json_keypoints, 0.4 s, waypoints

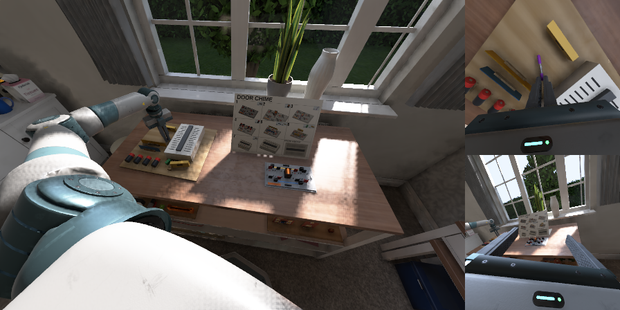R 280 -443 315, 77 63 -7, 57 -73 -38, 128. L 497 687 32, 0 0 -100, 95 -30 0, 6. Base. Head 30 50. Camera 119 40 652, 56 32 -76, 49 -87 0
{"right": {"points": [187.6, -519.5, 323.5, 238.2, -389.3, 343.2, 321.9, -497.5, 286.5]}, "left": {"points": [497.1, 686.7, 151.8, 509.7, 683.0, 31.8, 484.5, 690.9, 31.8]}, "base": [0.0, 0.0, 0.000], "head": [0.516, 0.865]}

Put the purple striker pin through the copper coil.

{"right": {"points": [187.3, -519.9, 323.2, 237.8, -389.8, 343.0, 321.6, -497.8, 286.4]}, "left": {"points": [497.1, 684.0, 197.2, 506.8, 681.2, 77.2, 487.4, 687.2, 77.2]}, "head": [0.514, 0.865]}
